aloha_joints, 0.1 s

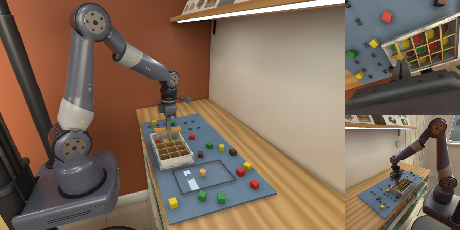R joints -21 27 97 2 60 25, 421 145 96, -7 1 -100, -9 -100 -1, 3. Torso joints 498. Base. Camera 250 -600 509, 23 88 -42, 96 -27 -5
[-0.360, 0.473, 1.686, 0.042, 1.043, 0.428, 0.02, 0.498, 0.000, 0.000, 0.000]

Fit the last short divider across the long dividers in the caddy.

[-0.357, 0.464, 1.719, 0.039, 1.030, 0.355, 0.00, 0.498, 0.000, 0.000, -0.001]
